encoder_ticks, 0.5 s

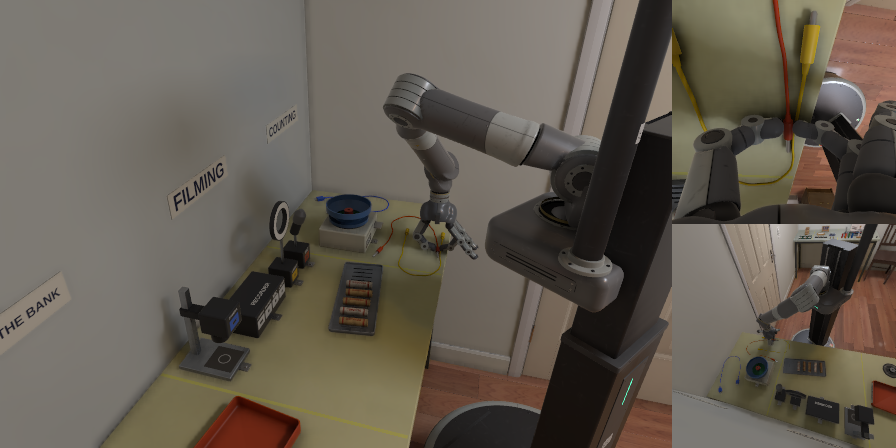R joints -34 71 -51 116 68 58 53, 483 -75 3, -7 3 -100, -77 -64 3, 10, tips 0 -13 157, 30 121 160, 0 21 158, -30 119 162. Torso joints 855. Base. Camera -378 960 834, 70 -52 -49, -60 -80 -1
1663,2850,1472,3372,2816,2712,2655,10,0,-13,157,30,121,160,0,21,158,-30,119,162,855,0,0,2048

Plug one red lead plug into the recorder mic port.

1665,2853,1474,3369,2819,2711,2653,0,0,-6,154,30,121,159,0,10,155,-30,121,160,855,0,0,2048
